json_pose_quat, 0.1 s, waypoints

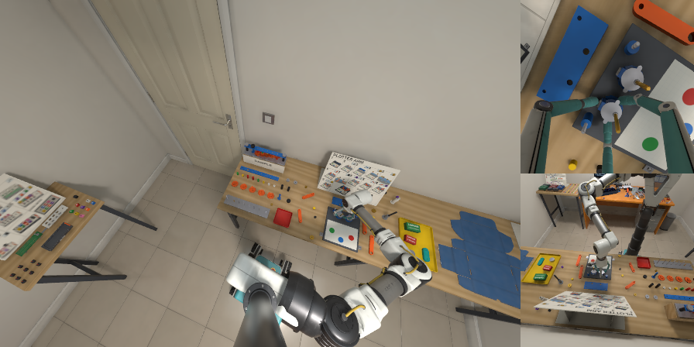R 596 -288 834, 0 0 -100, -99 -16 0, 38, tips 0 -24 198, 23 14 199, -22 13 198. Base. Camera 35 23 1995, 44 24 -87, 47 -88 0
{"arm": {"position": [0.596, -0.288, 0.834], "rotation": [0.001, 0.760, -0.650, 0.002], "gripper": 0.038, "thumb": [0.000, -0.024, 0.198], "index": [0.023, 0.014, 0.199], "middle": [-0.022, 0.013, 0.198]}, "base": [0.000, 0.000, 0.000]}

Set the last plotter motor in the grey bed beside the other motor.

{"arm": {"position": [0.595, -0.288, 0.833], "rotation": [0.001, 0.760, -0.649, 0.003], "gripper": 0.053, "thumb": [0.000, -0.032, 0.199], "index": [0.027, 0.017, 0.199], "middle": [-0.031, 0.018, 0.199]}}
